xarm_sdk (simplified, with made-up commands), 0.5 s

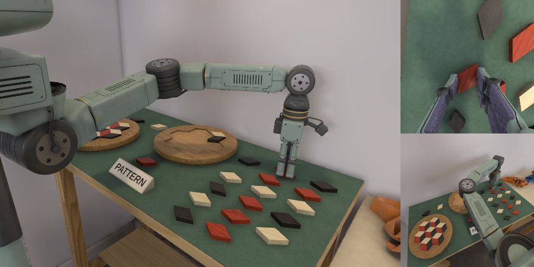R 725 -332 886, 0 0 -100, -96 -29 0, 33. Base. Camera 21 -563 1270, 73 56 -38, 62 -79 3
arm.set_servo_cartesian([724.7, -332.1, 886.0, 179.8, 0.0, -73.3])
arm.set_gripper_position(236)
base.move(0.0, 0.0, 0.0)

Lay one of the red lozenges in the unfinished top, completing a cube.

arm.set_servo_cartesian([729.0, -283.1, 929.9, 180.0, -0.2, -83.6])
arm.set_gripper_position(180)
base.move(-0.2, -0.2, 0.0)
